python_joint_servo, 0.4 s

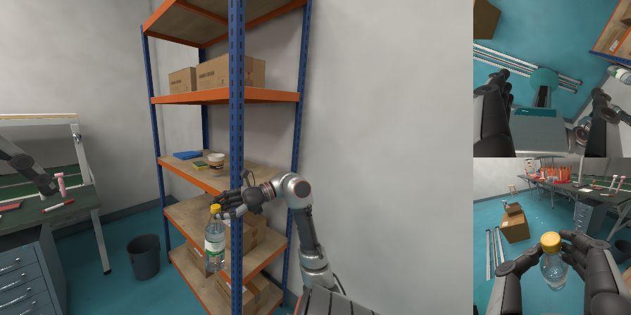R joints 1 42 63 132 111 -97 76, 403 -475 992, 69 65 -31, 68 -73 0, 21, tips 0 -20 144, 23 19 146, 0 19 146, -23 22 146. L joints 144 -7 -124 51 -26 102 -43, 479 -77 1180, 0 0 -100, 0 -100 0, 126, tips 0 76 145, 23 -74 147, 0 -74 147, -23 -74 147. Torso joints 513. Base. Camera 99 -81 1293, 50 -83 -25, -85 -52 0
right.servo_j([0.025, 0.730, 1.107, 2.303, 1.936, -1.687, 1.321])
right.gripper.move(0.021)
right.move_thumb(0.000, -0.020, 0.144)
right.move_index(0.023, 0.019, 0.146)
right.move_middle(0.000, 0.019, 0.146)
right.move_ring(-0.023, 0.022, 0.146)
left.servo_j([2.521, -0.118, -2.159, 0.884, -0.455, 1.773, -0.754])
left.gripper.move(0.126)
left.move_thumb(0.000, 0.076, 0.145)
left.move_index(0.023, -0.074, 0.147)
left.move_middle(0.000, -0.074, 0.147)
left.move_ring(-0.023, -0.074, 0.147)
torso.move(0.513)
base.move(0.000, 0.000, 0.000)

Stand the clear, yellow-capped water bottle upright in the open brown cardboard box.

right.servo_j([0.025, 0.730, 1.110, 2.306, 1.937, -1.686, 1.324])
right.gripper.move(0.007)
right.move_thumb(0.000, -0.006, 0.139)
right.move_index(0.023, 0.011, 0.144)
right.move_middle(0.000, 0.011, 0.144)
right.move_ring(-0.023, 0.017, 0.145)
left.servo_j([2.523, -0.116, -2.158, 0.888, -0.455, 1.771, -0.753])
base.move(0.032, 0.106, 0.098)
